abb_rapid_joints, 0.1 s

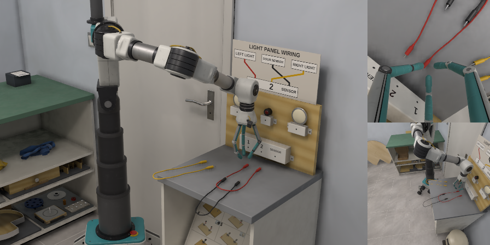R joints 90 51 -116 100 85 -64 -97, 568 -310 57, 0 0 -100, -83 55 0, 26, tips 0 -19 200, 17 10 200, -17 10 200. Torso joints 495. Base. Camera 101 -2185 927, 10 93 -35, 99 -11 0
MoveAbsJ [89.5,51.5,-115.9,99.8,84.6,-64.0,-96.7], vmax, fine, tool0;
g_MoveTo 26.1;
Set_thumb [0.0,-19.5,199.8];
Set_index [16.9,9.6,199.8];
Set_middle [-16.9,9.6,199.8];
Set_torso [495.3];
Set_base [0.0,0.0,0.0];

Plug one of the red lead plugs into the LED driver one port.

MoveAbsJ [87.2,50.4,-116.4,98.1,83.1,-62.1,-97.4], vmax, fine, tool0;
g_MoveTo 26.0;
Set_thumb [0.0,-19.7,199.8];
Set_index [16.9,9.6,199.4];
Set_middle [-16.8,9.6,199.4];
Set_base [-0.1,0.1,0.0];
